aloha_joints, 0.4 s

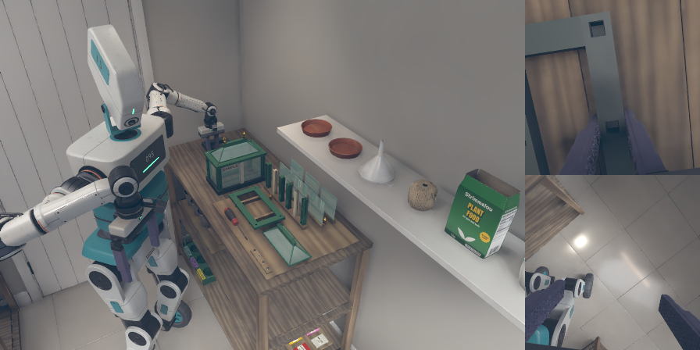R joints 159 73 -130 119 -62 105 -137, 321 -347 343, 0 0 -100, 0 -100 0, 128. L joints 86 126 -118 77 -79 59 -95, 29 722 13, 1 0 -100, -68 -73 0, 32. Torso joints 395. Base. Camera 888 -999 1159, -26 79 -56, 95 32 0
[1.497, 2.196, -2.067, 1.349, -1.383, 1.036, -1.660, 0.25, 2.777, 1.274, -2.271, 2.082, -1.074, 1.836, -2.384, 1.00, 0.395, 0.000, 0.000, 0.000]

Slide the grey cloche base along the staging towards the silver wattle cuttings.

[1.466, 2.254, -2.050, 1.413, -1.396, 1.027, -1.649, 0.00, 2.780, 1.284, -2.273, 2.084, -1.079, 1.839, -2.387, 1.00, 0.395, 0.000, 0.000, 0.000]
